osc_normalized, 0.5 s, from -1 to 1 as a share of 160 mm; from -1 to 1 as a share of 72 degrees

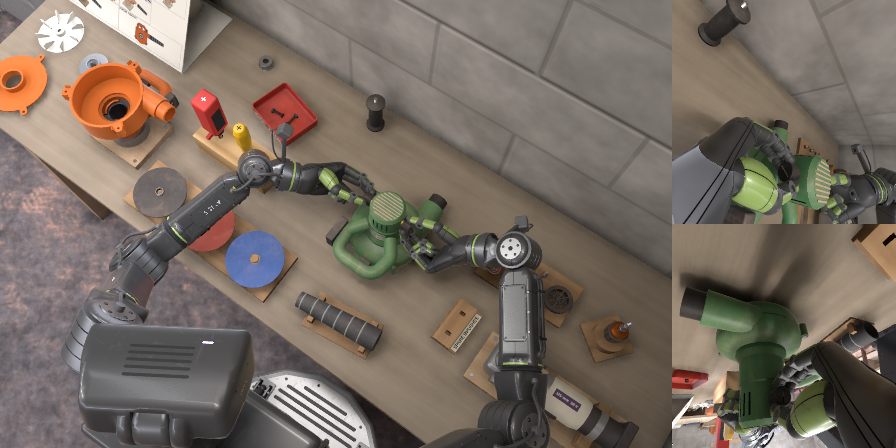R 521 -40 145, 8 100 0, -49 4 -87, 15, tips 13 31 124, 23 61 125, 6 62 125, -10 40 58, -22 41 53. L 527 66 146, -8 -100 0, -82 7 57, 15, tips 16 -32 124, 24 -62 125, 6 -62 125, -10 -40 59, -21 -40 53. Base. Camera 93 -218 1363, 27 23 -93, 54 -84 -5

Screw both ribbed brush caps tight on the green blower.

[0.000, -0.002, 0.005, 0.036, 0.447, 0.005, 0.98, -0.006, -0.034, 0.020, 0.000, 0.020, 0.008, -0.002, 0.016, 0.008, -0.006, 0.006, -0.006, -0.002, 0.006, -0.006, -0.002, -0.002, -0.003, -0.031, -0.448, 0.005, 0.98, -0.005, 0.024, 0.013, 0.002, -0.012, 0.006, 0.007, -0.015, 0.008, -0.005, -0.006, -0.016, -0.002, -0.006, -0.008, 0.000, 0.000, 0.000]
